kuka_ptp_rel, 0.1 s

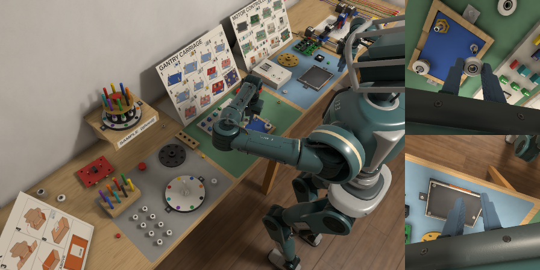R joints 123 104 -112 127 -90 102 -8, 281 -430 991, 0 1 -100, -53 85 1, 25. L joints 90 29 -97 102 88 -84 3, 435 79 927, 1 0 -100, 94 33 1, 29. Torso joints 399. Base. Camera -35 861 1946, 42 -46 -78, -74 -68 0

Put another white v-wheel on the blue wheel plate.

R: PTP_REL {A1 -3.65, A2 1.36, A3 4.21, A4 -3.51, A5 -0.31, A6 0.13, A7 -1.07}
L: GRIP(0.0)
